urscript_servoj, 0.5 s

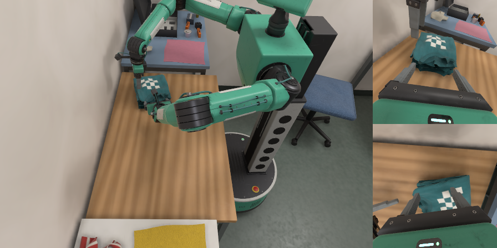R joints 100 26 -111 89 -84 71 49, 651 -108 137, 8 1 -100, 20 -98 0, 80. L joints 106 29 -142 108 74 19 14, 553 13 102, 17 -86 -47, -98 -20 1, 99. Torso joints 627. Base. Camera 499 923 999, -8 -64 -76, -100 6 5
servoj([1.7486, 0.4544, -1.9337, 1.5484, -1.4639, 1.2414, 0.8604]) # right
rq_move(69) # right
servoj([1.8506, 0.4980, -2.4860, 1.8909, 1.2853, 0.3261, 0.2490]) # left
rq_move(26) # left
set_torso([0.627])
set_base([0.000, 0.000, 0.0000])

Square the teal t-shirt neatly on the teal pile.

servoj([1.7558, 0.5284, -1.9440, 1.6038, -1.4440, 1.2628, 0.8320]) # right
rq_move(133) # right
servoj([1.9373, 0.4154, -2.4614, 1.9373, 1.2367, 0.1132, 0.4115]) # left
rq_move(87) # left
set_base([0.000, 0.000, -0.0003])
